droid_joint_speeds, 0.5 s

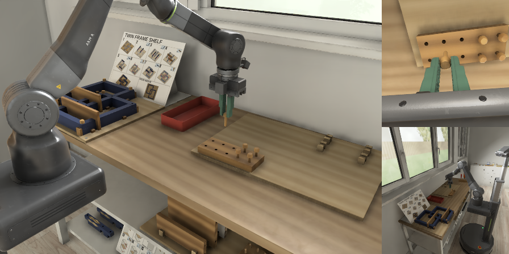R joints 19 47 74 0 59 -19, 574 -245 155, 1 0 -100, 0 -100 0, 15. Torso joints 475. Base. Camera -284 -813 609, 69 58 -44, 64 -77 0

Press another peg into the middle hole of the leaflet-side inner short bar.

[-0.42, -0.15, 0.25, -0.01, -0.10, 0.43, 1.00, 0.000, 0.000, 0.000, 0.000]
